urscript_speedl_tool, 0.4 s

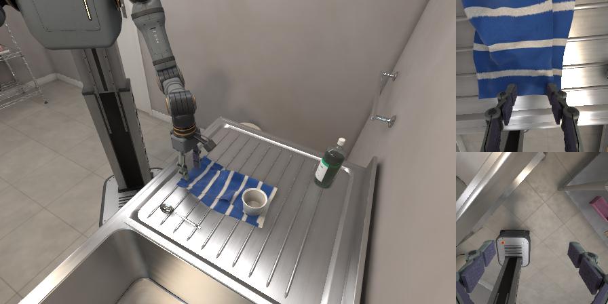R -541 400 278, 0 100 0, -96 0 -28, 106. L -90 562 543, 6 100 -4, -54 0 -84, 49. Camera 601, 3 67 75, 100 -5 0

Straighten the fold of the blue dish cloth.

speedl(in_tool([0.000, 0.000, 0.000, 0.00, 0.00, 0.00]), a=5) # right
rq_move(0) # right
speedl(in_tool([-0.016, 0.023, 0.019, 0.00, -0.06, 0.02]), a=5) # left
rq_move(171) # left
